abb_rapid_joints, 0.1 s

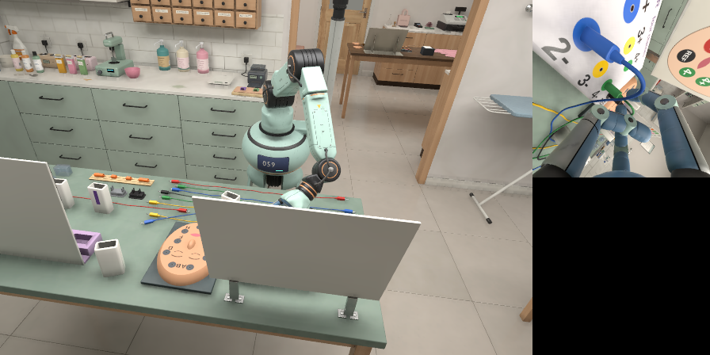R joints -20 46 91 -87 52 136, 643 44 93, 58 -60 -56, 37 -42 83, 26, tips 0 29 102, 15 9 146, -15 8 146. Torso joints 284. Base. Camera 1378 95 755, -84 -8 -54, -12 99 4
MoveAbsJ [-20.4,45.6,91.1,-86.9,51.8,135.8], vmax, fine, tool0;
g_MoveTo 26.1;
Set_thumb [0.0,28.6,102.1];
Set_index [14.9,8.6,146.3];
Set_middle [-15.4,8.3,146.2];
Set_torso [284.3];
Set_base [0.0,0.0,0.0];

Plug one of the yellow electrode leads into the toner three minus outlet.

MoveAbsJ [-21.9,41.8,92.8,-79.5,50.2,132.8], vmax, fine, tool0;
g_MoveTo 25.9;
Set_thumb [0.0,28.4,102.1];
Set_index [14.6,8.6,146.3];
Set_middle [-15.7,8.1,146.4];
Set_base [0.1,0.0,0.0];
